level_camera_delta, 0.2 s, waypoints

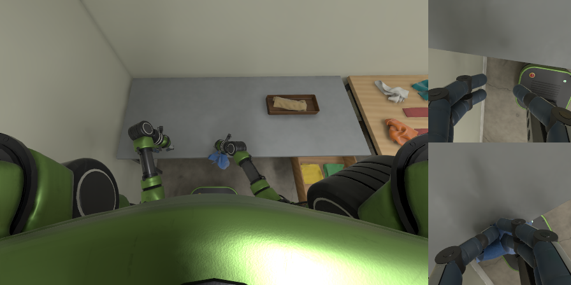R 47 945 313, 0 99 14, 89 6 -44, 0, tips 0 -9 145, 12 5 146, -12 6 145. L -284 820 276, -24 97 0, 97 24 2, 34, tips 0 26 146, 12 -25 146, -12 -25 147. Base. Head 0 69. Camera 1802, 0 93 36, 100 0 0

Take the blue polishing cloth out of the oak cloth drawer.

R500505531500501500500t500506497i500496499m500496499 L500500500500500500501t500500500i500499500m500500500 B500500500 E501500
